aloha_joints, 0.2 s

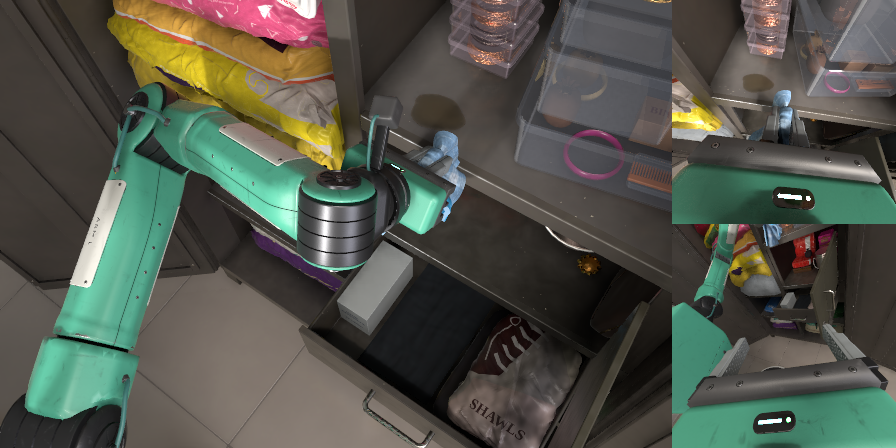R joints 67 30 -30 102 -62 84 -16, 525 -67 1190, -20 90 -38, 97 12 -23, 110. L joints 5 101 27 116 -125 111 76, 441 628 1235, 32 76 -57, 92 -39 -1, 14. Torso joints 560. Camera 493 208 1865, -20 44 -87, 97 23 -10
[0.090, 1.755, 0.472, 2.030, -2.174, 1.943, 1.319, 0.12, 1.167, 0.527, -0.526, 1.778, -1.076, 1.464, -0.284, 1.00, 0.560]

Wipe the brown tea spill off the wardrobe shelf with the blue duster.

[0.091, 1.754, 0.472, 2.030, -2.174, 1.942, 1.316, 0.07, 1.167, 0.527, -0.526, 1.778, -1.076, 1.464, -0.284, 1.00, 0.560]
